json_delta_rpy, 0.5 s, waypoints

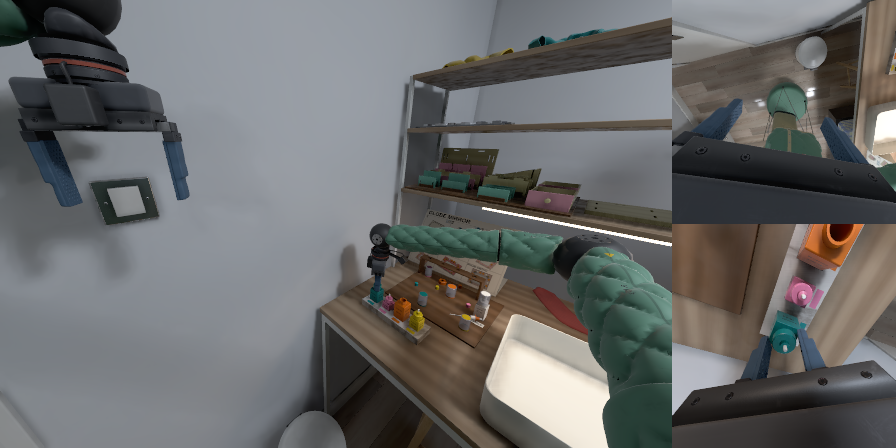R 812 -386 97, 0 0 -100, -85 53 0, 38. L 498 153 563, 0 0 -100, 0 -100 0, 110. Base. Camera 151 -27 628, 90 -26 -35, -27 -96 0

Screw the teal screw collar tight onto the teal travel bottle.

{"right": {"position": {"x": 0.1, "y": -0.3, "z": -0.9}, "rotation": {"roll": 0.0, "pitch": -0.2, "yaw": 22.8}}, "left": {"position": {"x": 0.0, "y": -0.2, "z": -0.1}, "rotation": {"roll": -0.1, "pitch": -0.1, "yaw": 0.0}}}
